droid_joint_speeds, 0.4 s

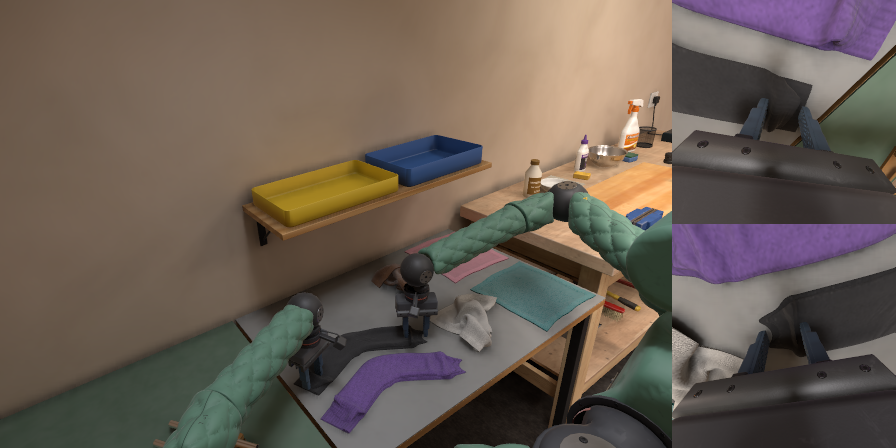R joints 96 34 -103 115 90 -79 115, 667 -39 21, 0 0 -100, 57 82 0, 44. L joints 90 57 -96 114 87 -84 78, 707 286 21, 0 0 -100, -37 93 0, 44. Torso joints 517. Camera -49 678 856, 75 -50 -43, -57 -82 -6

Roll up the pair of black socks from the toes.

[0.11, 0.05, 0.03, 0.06, 0.11, -0.05, -0.01, 0.60, 0.13, 0.02, -0.01, 0.00, 0.10, -0.07, -0.03, 0.60, -0.007]
